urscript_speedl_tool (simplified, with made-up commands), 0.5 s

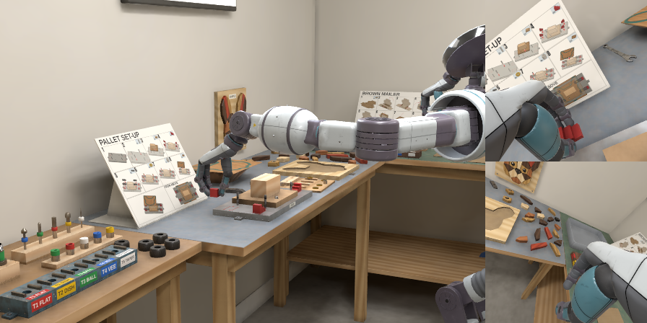R 818 332 2838, 0 100 -1, -63 1 77, 14, tips 22 34 153, 23 82 155, 8 55 93. L -94 484 2105, -1 100 -1, 94 1 -35, 21, tips 21 -36 153, 34 -77 155, 9 -78 154. Base. Camera 555, 0 18 98, 100 1 0

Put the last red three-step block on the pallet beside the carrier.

right: speedl(in_tool([0.000, 0.000, 0.000, 0.00, 0.00, 0.00]), a=5)
right: rq_move(225)
right: set_thumb([0.000, 0.000, 0.000])
right: set_index([0.000, 0.000, 0.000])
right: set_middle([0.000, 0.000, 0.000])
left: speedl(in_tool([-0.046, 0.112, 0.046, 0.01, 0.00, 0.17]), a=5)
left: rq_move(241)
left: set_thumb([0.000, 0.000, 0.000])
left: set_index([0.000, 0.000, 0.000])
left: set_middle([0.000, 0.000, 0.000])
set_base([0.000, 0.000, 0.000])
